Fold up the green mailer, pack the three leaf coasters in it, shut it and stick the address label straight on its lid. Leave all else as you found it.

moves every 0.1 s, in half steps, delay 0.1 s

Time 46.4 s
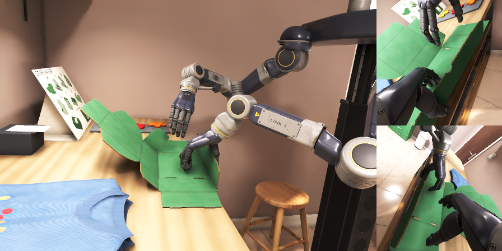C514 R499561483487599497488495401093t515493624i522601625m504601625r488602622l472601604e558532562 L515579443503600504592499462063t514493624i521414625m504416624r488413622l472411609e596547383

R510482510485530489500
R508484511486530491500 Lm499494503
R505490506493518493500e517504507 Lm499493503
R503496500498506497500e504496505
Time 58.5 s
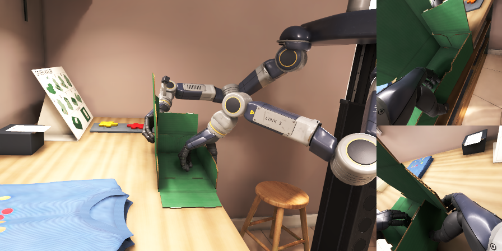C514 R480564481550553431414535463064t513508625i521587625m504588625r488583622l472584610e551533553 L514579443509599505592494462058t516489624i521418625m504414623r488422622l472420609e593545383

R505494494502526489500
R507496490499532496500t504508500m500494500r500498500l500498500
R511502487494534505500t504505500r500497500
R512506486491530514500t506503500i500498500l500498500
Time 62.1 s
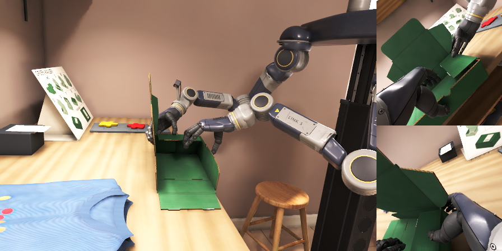C514 R481565477516547413404528498066t517507624i521587626m504588626r488587622l472589609e569546555 L512566451461592501592539489065t515493624i521413625m504413625r488413622l472411609e604555390

Rm500497499 L502474550496496532500e502508526
L496484560497498517500t500498500
Rt492508499 L490496561497500500500
Rm500497500 L487504554497500490500
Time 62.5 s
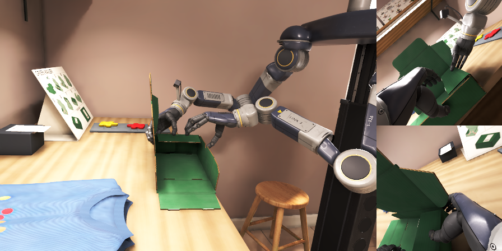C514 R481565477516547413404528498063t515509624i521587626m504587625r488587622l472589609e569546555 L511562464447585498584552489066t515495624i521413625m504413625r488413622l472411609e600555397

Rm500497500 L487510544498500484500t500497500
L492518526498500480500
R501504502501498502500t494505500m500497500 L494522509498500480500
R498496501503490493500 L496514501499500486500t501497500
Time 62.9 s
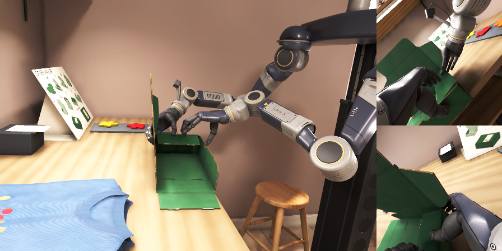C514 R481565477516547413404528498062t514509624i521587626m504587625r488587622l472589609e569546555 L509566470460592496591539488065t514493624i521413625m504413625r488413622l472411609e591551402

R495490504505480486500
R495490506506472491500t496503500 Lt501497501
R497494507504468499500t499500500
R499496508502466503500t501498500e454466494 Li499501500
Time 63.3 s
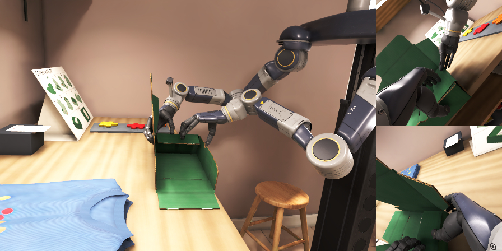C514 R480564479536549420408535481059t510513624i521587626m504587625r488587622l472589609e559539555 L509566470462592496592537488066t515494625i521412625m504413625r488413622l472411609e590550402

R500498510502464503500t502497500m500496500
R499500508504464505500t503496500 Li499502500
R500500507503468508500t504496500 Lt501497500i500503501
R504506505497480517500
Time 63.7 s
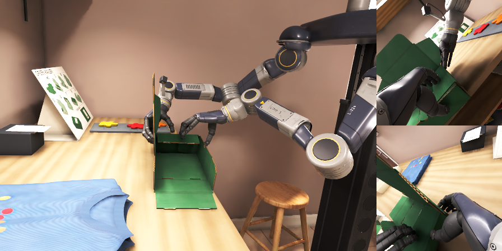C514 R480564481553552433416532457063t513509624i521587626m504586625r488587622l472589609e549532552 L509566470462592496592537488065t515493625i521412625m504413625r488413622l472411609e590550402

R507512503490494527500t502498500
R510516503488502531500 Li500503500
R511518502490506530500
R512516496494518522500i500499500m501499500
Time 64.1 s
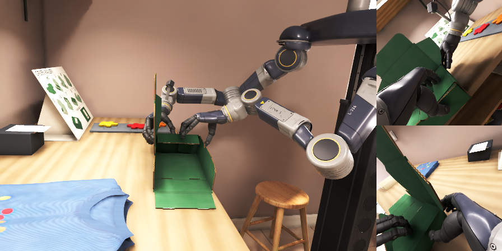C514 R481568482542557429411510455064t515507624i521588626m504585625r488587622l472589609e557540552 L509566470462592496592538488065t515493625i521412626m504413625r488413622l472411609e590550402

R514508492495526514500e559540507 Lt501497499
R510502493496518508500i500498499 Li500504500
Rm499500500
Rt501501500
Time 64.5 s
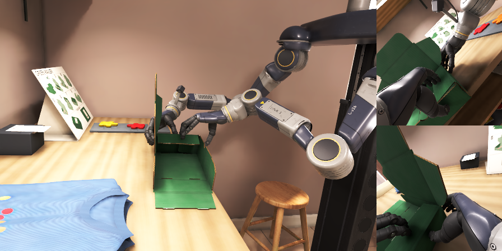C514 R482569481529558423406502466065t514506624i521587625m505585625r488587622l472589609e566546553 L509566470462592496592538488064t515493624i520413625m504413625r488413622l472411609e590551402

hold
Rt502502500m500501500 Li501503500
R503500498500502500500i500498501 L502502499500502497500
R504502502498506504500 L498506494509508489500t500497501
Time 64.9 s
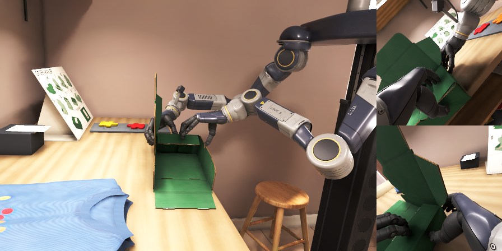C514 R482569481529557423406502466065t514506624i521587625m504586625r488587622l472589609e566546553 L509566470462593496592537488064t515493624i520413625m504413625r488413622l472411609e590550402

R504502505497510510500m500501500 L493512487516514478500
Rt502502501 L491518484520514473500i501503500
Ri499497500 L489524485519510472500i501503500e490486480
R502500499 L491530494518506474500t499498500
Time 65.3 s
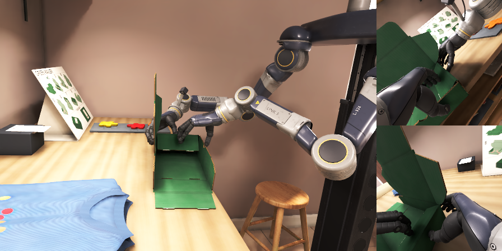C514 R482569482523558421404498471065t515507624i521587626m504586625r488587622l472589609e569548552 L508569469477597511596524484064t516493625i521414625m504413625r488413622l472411609e590550399

Rt501502500 L494536502518504480500
L495534511515504487500t498497500i500501500
L497524520514504492500
L498512521515502497500i500499500
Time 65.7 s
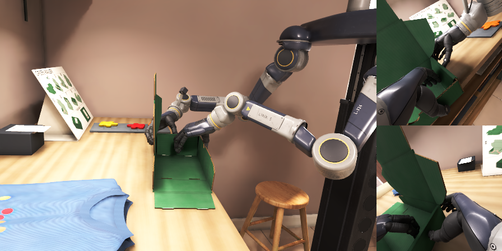C514 R482569482523558422405498470065t516507625i521587625m504587625r488587622l472589609e569548552 L507575471491597523598513483064t515493625i521417625m504413625r488413622l472411609e590549398

Rt501502500 L498502521514502499500i501497500
L500496520i502496501
Ri501497500 L501490519
Rt504503500 L502490516503504500500i503495501
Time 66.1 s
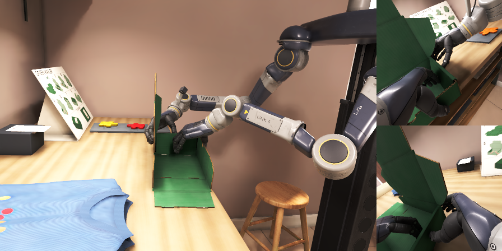C514 R481569483523558422404498470065t512506624i520587625m504587625r488587622l472589609e569548552 L506575474492595530598513485063t514493624i518417625m504413625r488413622l472411609e590549399

Rt506503500 Lt501497500i504494500
Rt507503501 Li504493500
Rt508504501i501497500 Li505492500
Lt501497500
Rt509504501 Li506491500
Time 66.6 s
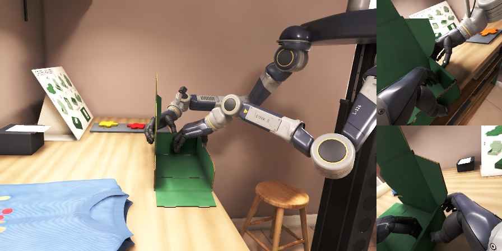C514 R481569483523558422405498470065t512506624i521586625m504587625r488587622l472589609e569548553 L506575474492595530598513485063t515493624i518417625m504413625r488413622l472411609e590549399

Rt509504501
Rt510504501 L503492510i507490499
R509504486 L501490514i507490499
R509506486t511504500 L498488518i508489499
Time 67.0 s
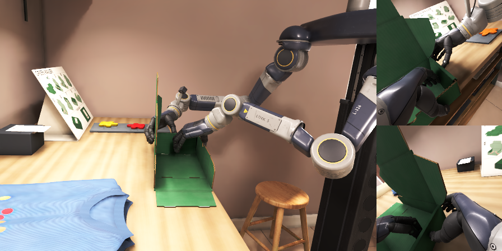C514 R481569483523558422405498470065t512506624i521586625m504587625r488587622l472589609e569547553 L506575474492595530598513485063t515492624i519416625m504413625r488413622l472411609e590549399

R508508484 L498488521501502502500i508490500
R510510483t512504500 L499486523t500497500i509489500
L500488520
hold
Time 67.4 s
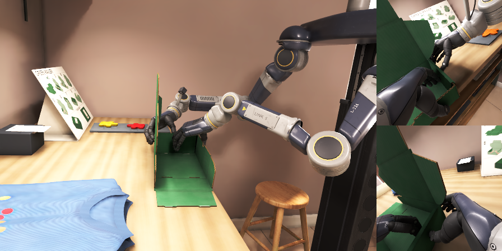C514 R481570483524558422405498470064t515507624i522587625m504587625r488587622l472589609e569548552 L506574476492595530598513486066t515493624i522413625m504413625r488413622l472411609e588548400

L501492509502504503500
Rt509504501
Ri499497500 Lt500496500
Li505492499
Lt500495500
Ri499497500 Li505493499
Rt508504500 L501494509504504502500
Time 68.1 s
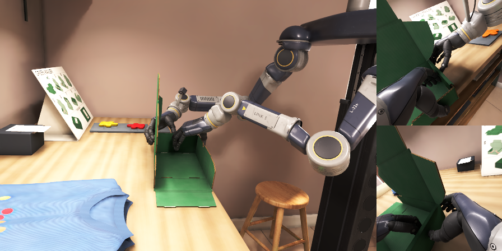C514 R481570483524558422405498470064t516507625i521587625m504587625r488587622l472589609e569548552 L505574476492595530598513486066t515494624i522413625m504413625r488413622l472411609e588548401

L500506507507506500500i504493499
R507504485499502498500 L502518506510506497500i504493500
R500496490502496486500t508503500 L504522502510504497500
R495484496506488474500 L506520501509504499500t499495500
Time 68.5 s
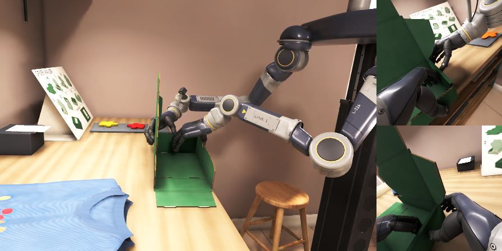C514 R481570483528557423405502468064t516508624i521587625m504587625r488587622l472589609e566546553 L506576476493593536598512487065t516492624i522410625m504413625r488413622l472411609e590550400

R492476499507492468500 L504514502t499496501i503496500
R492476496508500467500t505502500 Lt499498501i502499500
R496476495509504469500t504502500 Li501501500
R500478493508510470500t503502500e467466506 Lt499501500i501502500
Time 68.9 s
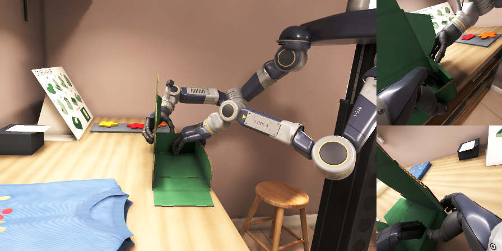C514 R480565483543553427410527466062t522509624i520585625m504587625r488587622l472589609e556537554 L506578477494593537598512486064t515489625i524407625m504413625r488413622l472411609e591551400

R501486492505520476500t496499500 Li500503501
R503492490501528487500t494498500i501500500 L502498499t499502500i499504501
R509498491494532499500t494498500i501502500 Lt500502499
R511504492491528509500t496498500 Li499504500
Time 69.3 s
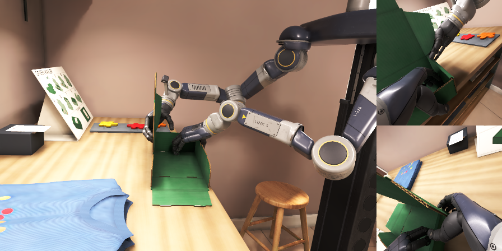C514 R479564482534548419408536483063t517508625i521585625m504587625r488589622l472589609e559538557 L506578477494593537598512485064t514491625i523412626m504413625r488413622l472411609e591550400

R511512492493518515500i500502500r500498499 Lt500502499i498503499
R509520496493508517500
R507528500496502518500r500498500 Lt500501500
R507530500497500517500t499500500r499498500e525522490 Li500499500
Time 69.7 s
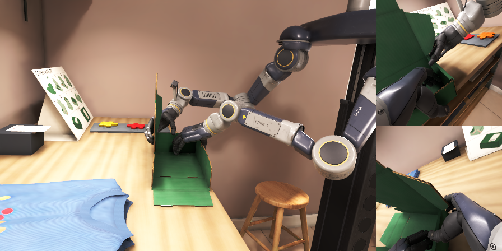C514 R480567481521547414403524490066t520506625i521586625m504587625r488587621l472589609e569546555 L506578477494593537598512485064t514493624i521415625m504413625r488413622l472411609e591550400

R506522501t494502500 Li500499500
R504516499501500504500r500500501 Lt501500501
hold
Rt487503500r500501500
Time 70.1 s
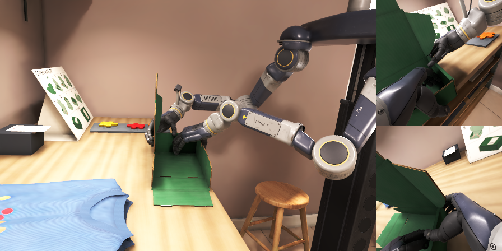C514 R481569481519547414403520490067t527505624i521586625m504587625r487587622l472589609e570547554 L506578477494593537598512485066t515494625i521414625m504413625r488413622l472411609e591550400

Rt485504500
Rt483505500 Lt500499500
Rt481505499
Rt479506499
